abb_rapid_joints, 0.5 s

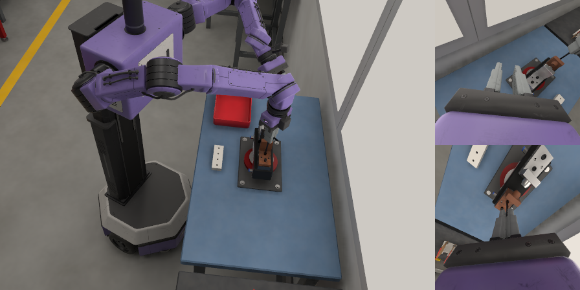R joints 126 -1 44 64 -9 -89 85, 575 -18 1071, 0 0 -100, 30 95 0, 4. L joints 103 77 79 132 40 54 35, 537 205 1080, 76 -29 -58, -36 -93 0, 26. Torso joints 774. Base. Camera 761 -841 1980, -26 59 -76, 87 48 7
T_ROB_R: MoveAbsJ [126.2,-0.8,44.4,63.7,-8.9,-89.4,84.6], vmax, fine, tool0;
T_ROB_R: g_MoveTo 4.4;
T_ROB_L: MoveAbsJ [102.9,77.3,78.8,132.2,40.2,54.2,35.5], vmax, fine, tool0;
T_ROB_L: g_MoveTo 25.6;
Set_torso [774.0];
Set_base [0.0,0.0,0.0];

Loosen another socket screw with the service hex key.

T_ROB_R: MoveAbsJ [133.7,-9.6,28.4,64.9,9.1,-83.2,147.8], vmax, fine, tool0;
T_ROB_R: g_MoveTo 0.4;
T_ROB_L: MoveAbsJ [103.0,77.3,78.8,132.3,40.4,54.2,35.3], vmax, fine, tool0;
